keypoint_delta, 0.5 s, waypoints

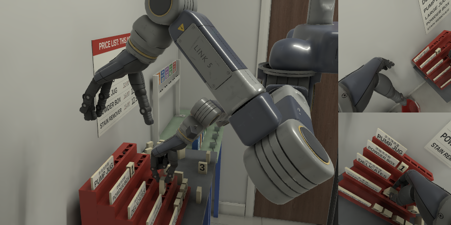R -19 481 892, -4 99 -12, -98 -2 18, 2, tips 15 35 124, 16 60 125, 6 44 65, -10 42 58, -22 41 52. L -94 200 626, 1 100 0, 92 0 -39, 96, tips 15 12 123, 21 -106 124, 4 -106 125, -13 -107 122, -28 -104 102. Base. Camera 610, 0 30 96, 100 0 0

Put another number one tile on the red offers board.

R499513498493499501502499501t501506498i501493498m500500501r500500500l500500500 L501499502500501499500501500 B500500500
